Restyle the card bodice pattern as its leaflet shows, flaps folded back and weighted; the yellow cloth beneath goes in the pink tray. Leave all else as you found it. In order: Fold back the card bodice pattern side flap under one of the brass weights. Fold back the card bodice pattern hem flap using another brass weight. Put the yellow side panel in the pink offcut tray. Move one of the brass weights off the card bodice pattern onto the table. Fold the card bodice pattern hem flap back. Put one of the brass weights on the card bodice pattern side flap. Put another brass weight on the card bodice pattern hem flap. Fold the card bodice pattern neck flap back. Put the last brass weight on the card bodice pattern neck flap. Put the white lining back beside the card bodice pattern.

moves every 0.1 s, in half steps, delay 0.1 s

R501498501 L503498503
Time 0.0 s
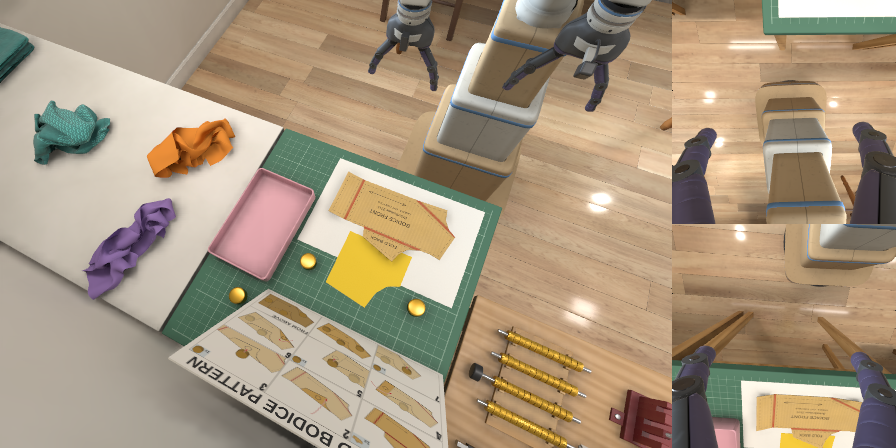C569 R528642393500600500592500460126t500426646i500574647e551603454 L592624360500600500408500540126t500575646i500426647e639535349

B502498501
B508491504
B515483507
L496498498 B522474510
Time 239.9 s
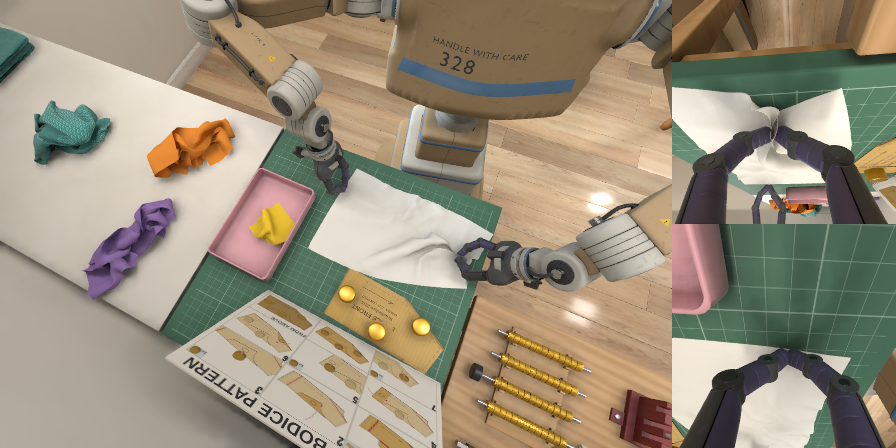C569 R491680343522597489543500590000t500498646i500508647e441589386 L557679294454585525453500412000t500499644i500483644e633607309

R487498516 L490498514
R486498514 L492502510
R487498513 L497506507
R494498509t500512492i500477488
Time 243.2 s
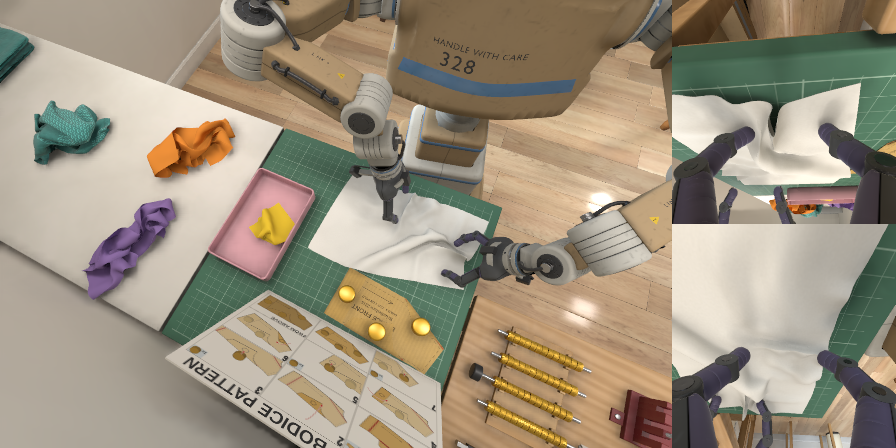C569 R530673325528595490537499593064t500460646i500540647e467584357 L554680296453585525453500412060t500541646i500464646e632608309

R560520472
R537530483
R516528494
R503520501
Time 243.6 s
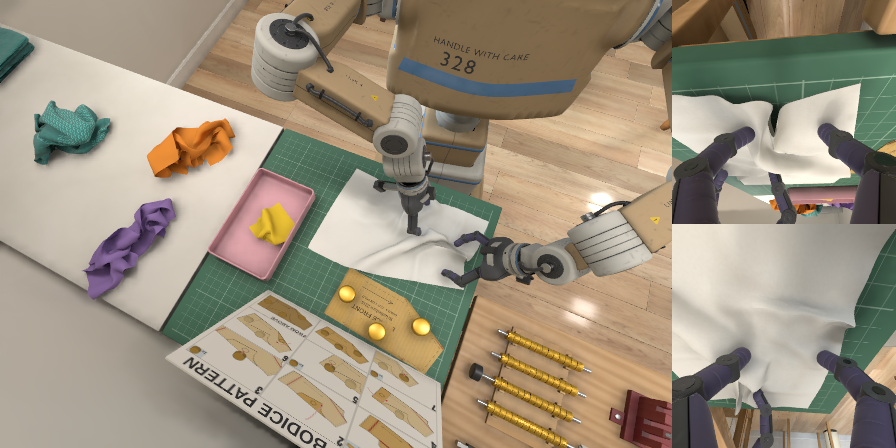C569 R539678320529595490535499594063t500460646i500540647e475587352 L555680296453585525453500412060t500541646i500464646e632608309

R488510508
R474502515
R463498520
R460498522
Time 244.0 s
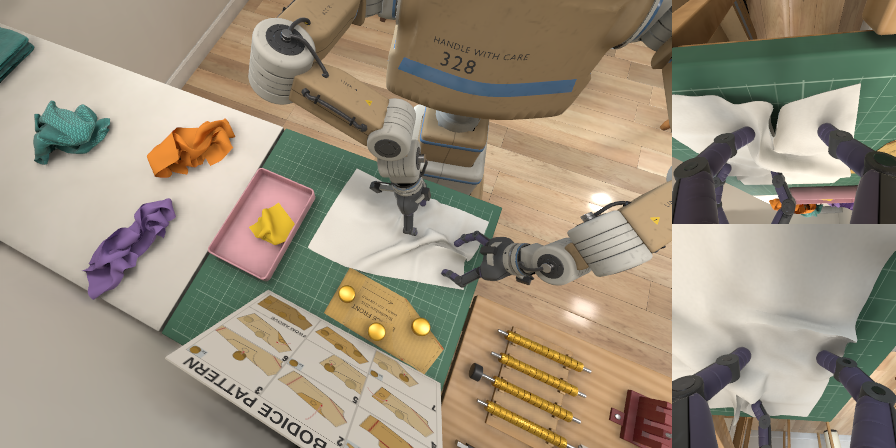C569 R536680322529595489535500593063t500460646i500539647e473589352 L555680296453585525453500412059t500541646i500464646e632608309

R458498523
R458498523
R460498522
R461498521
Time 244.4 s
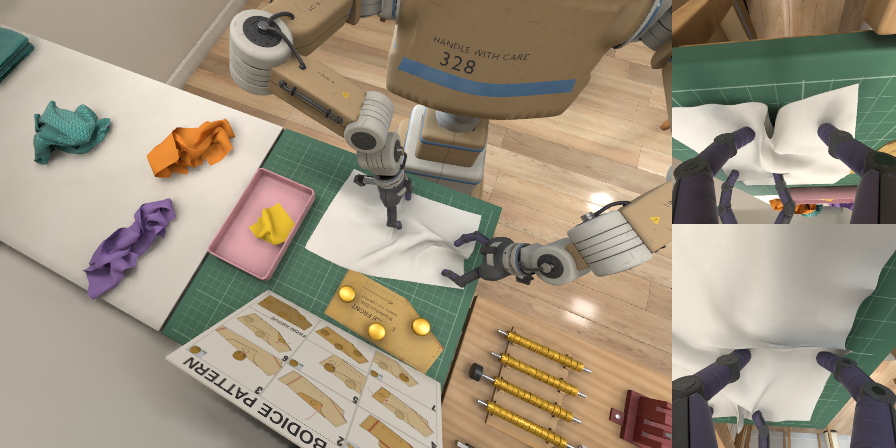C569 R526680327529595489536500593063t500460646i500539647e463589359 L555680296453585525453500412059t500541646i500464646e632608309

R460498522e467498527
R461498524e468494528
R462498523i500499500
R461498521
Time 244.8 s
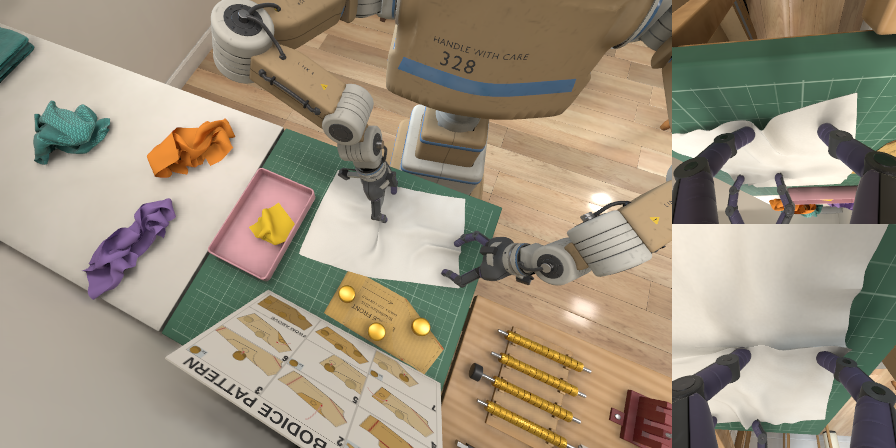C569 R518680331529595489536500593063t500460646i500539647e456589365 L555680296453585525453500412059t500540646i500464646e632608309

R461498521
R461498521
R461498521
R461498521
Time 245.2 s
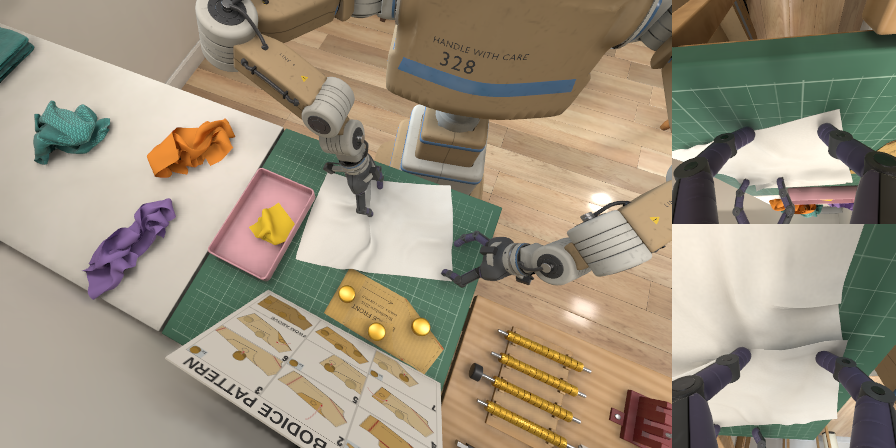C569 R509680335529595489536500593062t500460646i500538647e449589372 L555680296453585525453500412059t500540646i500464646e632608309

R462498523i500501500
R462498523 Lt500510500i500487501
R461498521
R461498521
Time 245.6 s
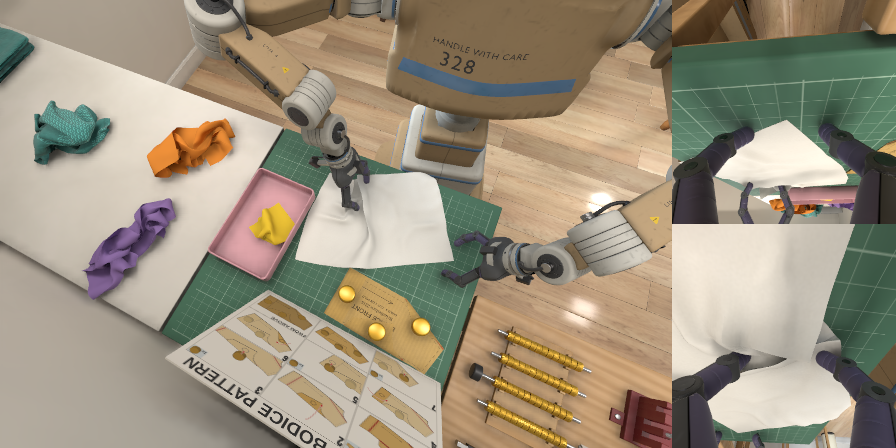C569 R501680340529595489536500593062t500460646i500539647e443590381 L554680296453585525453500411071t500547646i500459647e632608309

R463498520 Lt500501500i500493500
R467498520e485498532 Lt500501500i500492500
R482498512 Li500491500
Li500491500
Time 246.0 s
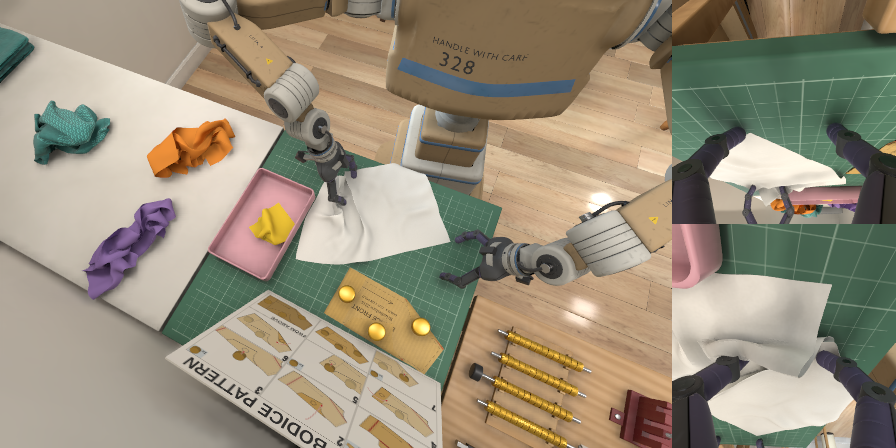C569 R494680343529595489536500593062t500460646i500539647e440590388 L554680296454585525453501411080t500550646i500453647e632609309

Li500491500
Li500494499
hold
hold
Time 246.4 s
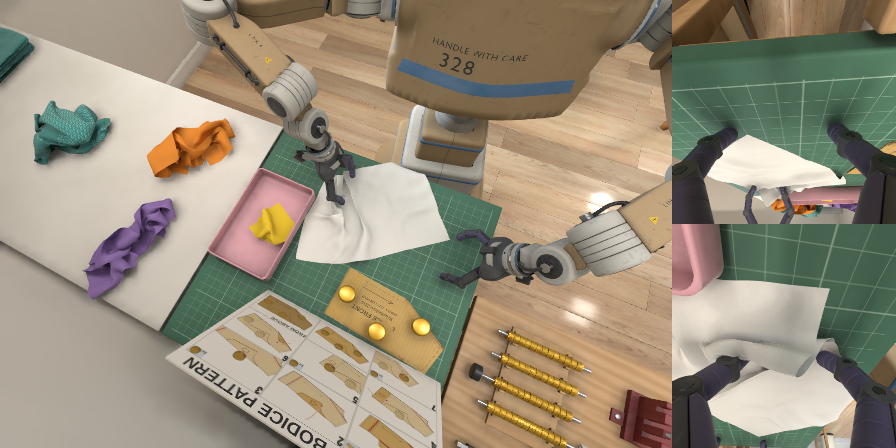C569 R494680343529595489535500594063t500460646i500539647e440590388 L554680296453585525453500412088t500550646i500446646e632609309

L501490504500484500500i500502500
L497480507500470500500t500501500i500505501
L495474511499464498500
L492476517501462497500
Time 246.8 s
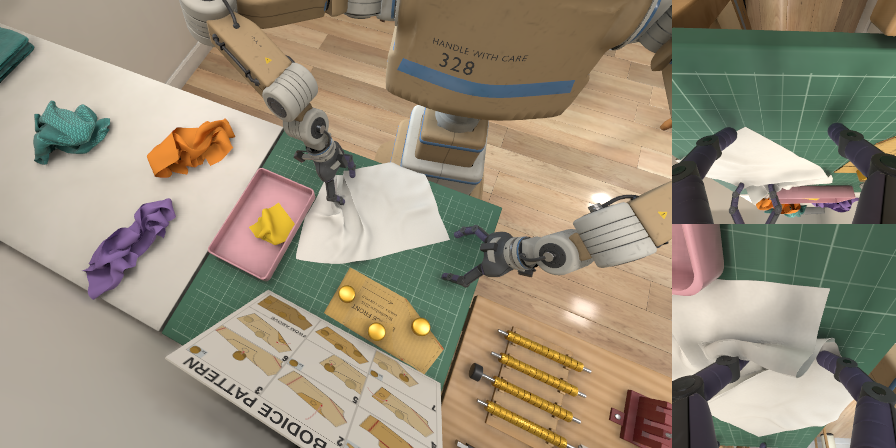C569 R494680343529595489535500594063t500460646i500539647e440590387 L554677297451585516469500405086t500551646i500448647e637610308

R501498502 L491482523501462497500
L492490527502462499500t500499500
L493494529502462499500e506504501
Ri500499500 L492496527501462497500e494504502
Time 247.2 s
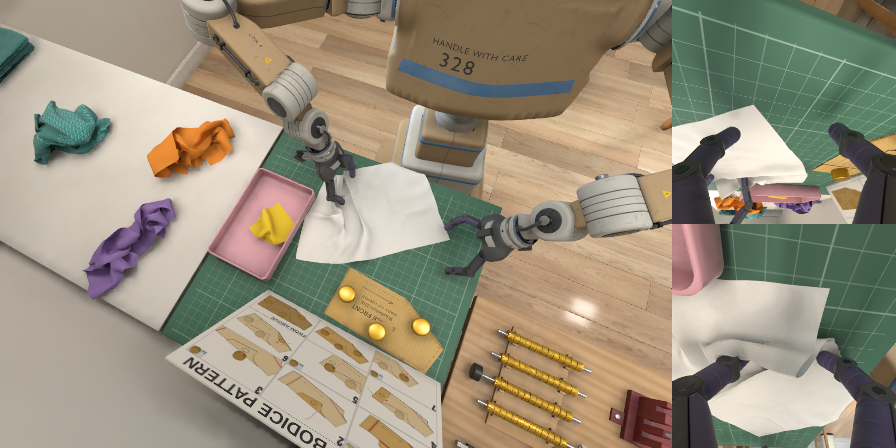C569 R494680343529595489535500593063t500460646i500539647e440590388 L552675301449586503496501400084t500551646i500450647e640611308

L492496527499462498500e487504502
L491498530501464497500
L491498530502464499500
L491498530501464497500
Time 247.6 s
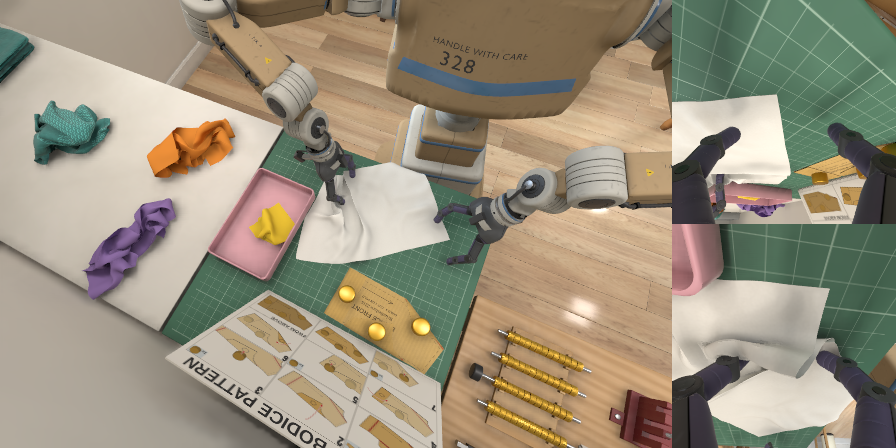C569 R494680343529595489535500594062t500460646i500539646e440590387 L549675307452587490523501403084t500550646i500450647e636612309

L490496528501462497500e456484503
L490494528499462498500e450470505
L492496527499462498500e445462508
L493496529501462497500e438460512
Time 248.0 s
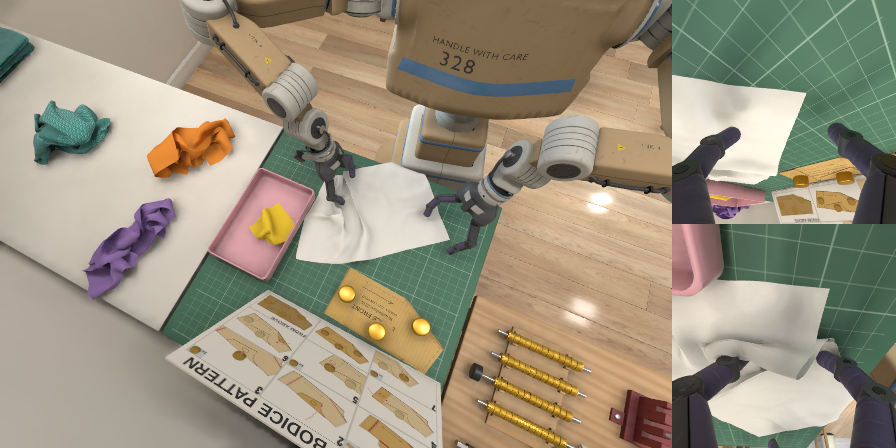C569 R494680343529595489535500593063t500460646i500539647e440590387 L547675311456587478546501411084t500550646i500450647e629609309

L492496527501462497500e433460519
L492500527501464497500e432462524
L495512521501474497500e449472517
L497524514500486500500e468486514
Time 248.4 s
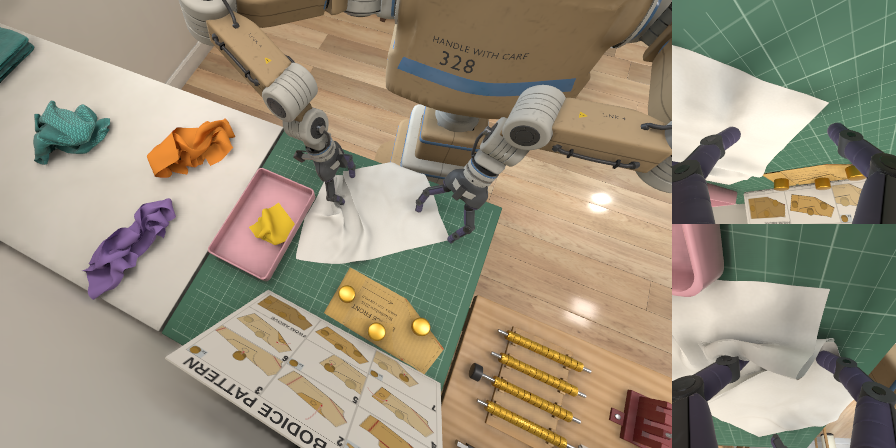C569 R494680343529595489535500594062t500460646i500539646e440590387 L545676317465588468568500426084t500550646i500450647e613599314

L500526507500494500500e482492505
L501516504e491496504
Ri500501500 L502506503e497500499
hold
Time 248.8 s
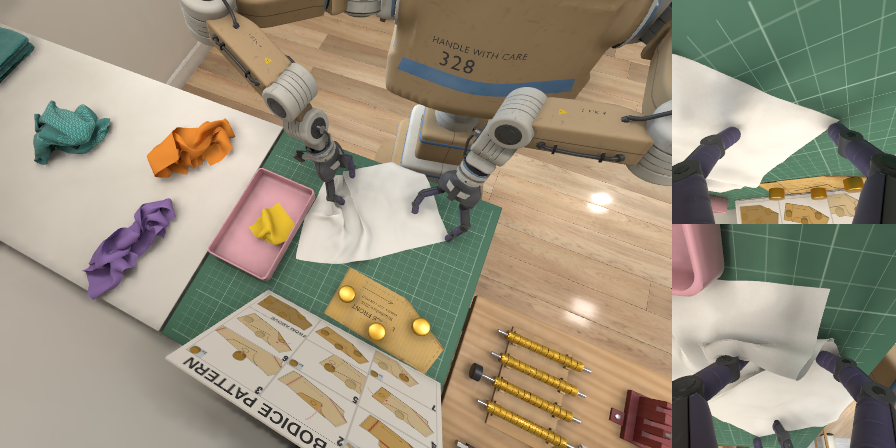C569 R494680343529595489535500594062t500460646i500538646e440590387 L545680317466588467570500428083t500550646i500450647e611598315

hold
hold
hold
hold
Ri500501501
hold
hold
Li500500499
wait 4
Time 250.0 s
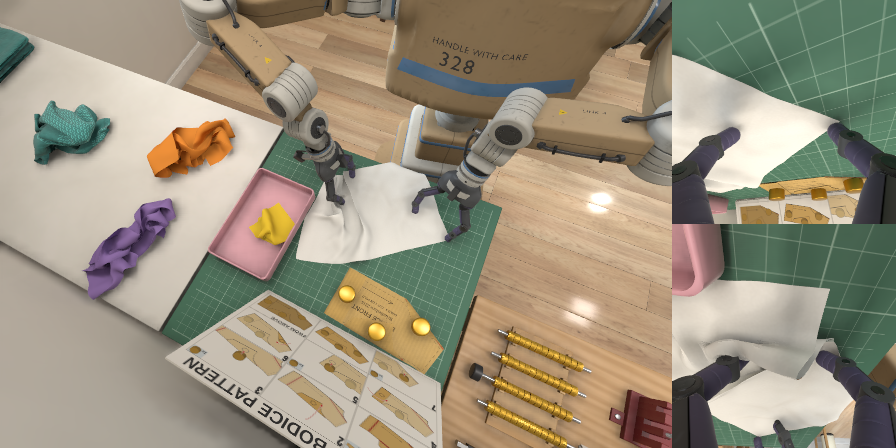C569 R494680343529595489535500594062t500460646i500539647e440590387 L545680317466588467570500428084t500550646i500450646e611598315

Ri500502500 Li500500501
Lt500501500
hold
hold
hold
hold
hold
hold
Ri500502500
hold
hold
Ri500502500
hold
hold
hold
hold
hold
hold
hold
Ri500501500
hold
hold
hold
hold
hold
hold
hold
Ri500500501
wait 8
Ri500500499
hold
hold
hold
hold
